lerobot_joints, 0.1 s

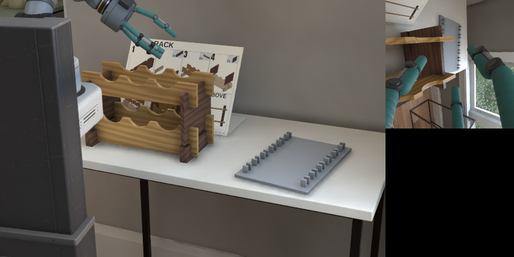R joints -37 34 32 111 132 -72 36, 555 -128 319, 7 -81 -58, 54 -46 70, 80. Torso joints 853. Base. Camera -1254 -669 786, 90 23 -36, 24 -97 -1
{"j1.pos": -36.7, "j2.pos": 33.7, "j3.pos": 31.8, "j4.pos": 111.1, "j5.pos": 132.2, "j6.pos": -72.2, "j7.pos": 36.5, "grip.pos": 63, "t1.pos": 852.8, "forward.pos": 0.0, "left.pos": 0.0, "turn_left.pos": 0.0}

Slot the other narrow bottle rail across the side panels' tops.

{"done": true}
